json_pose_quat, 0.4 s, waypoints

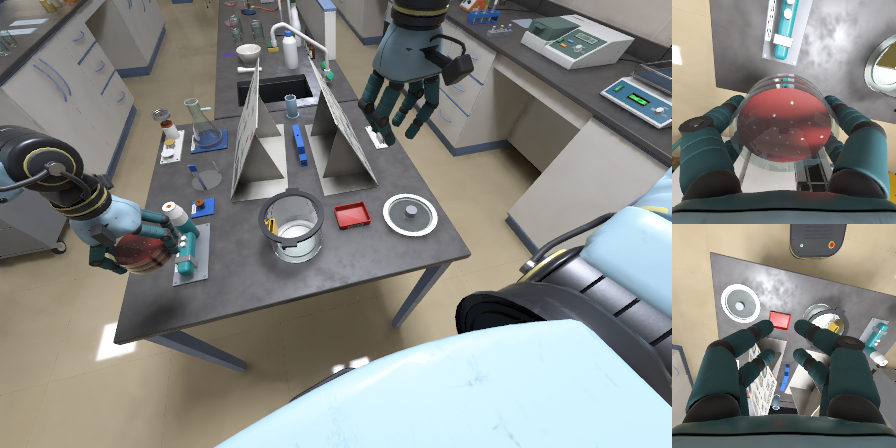R 385 -270 1312, 0 0 -100, 0 100 0, 21, tips 19 -18 131, 19 19 131, -19 19 131, -19 -19 131. L 489 183 1123, 0 0 -100, 0 -100 0, 78, tips 19 47 131, 19 -47 131, -19 -46 132, -19 46 132. Base. Camera 113 -32 1543, 52 -26 -81, -45 -89 0
{"right": {"position": [0.385, -0.270, 1.312], "rotation": [0.001, 0.001, 1.000, 0.000], "gripper": 0.021, "thumb": [0.019, -0.018, 0.131], "index": [0.019, 0.019, 0.131], "middle": [-0.019, 0.019, 0.131], "ring": [-0.019, -0.019, 0.131]}, "left": {"position": [0.489, 0.183, 1.123], "rotation": [0.001, 1.000, 0.000, 0.001], "gripper": 0.078, "thumb": [0.019, 0.047, 0.131], "index": [0.019, -0.047, 0.131], "middle": [-0.019, -0.046, 0.132], "ring": [-0.019, 0.046, 0.132]}, "base": [0.000, 0.000, 0.000]}

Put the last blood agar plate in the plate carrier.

{"right": {"position": [0.388, -0.271, 1.311], "rotation": [0.000, 0.001, 1.000, 0.001], "thumb": [0.019, -0.019, 0.131]}, "left": {"position": [0.492, 0.183, 1.122], "rotation": [0.001, 1.000, 0.000, -0.001], "gripper": 0.064, "thumb": [0.019, 0.035, 0.131], "index": [0.019, -0.026, 0.130], "middle": [-0.019, -0.027, 0.131], "ring": [-0.019, 0.028, 0.131]}, "base": [0.067, -0.010, -0.034]}
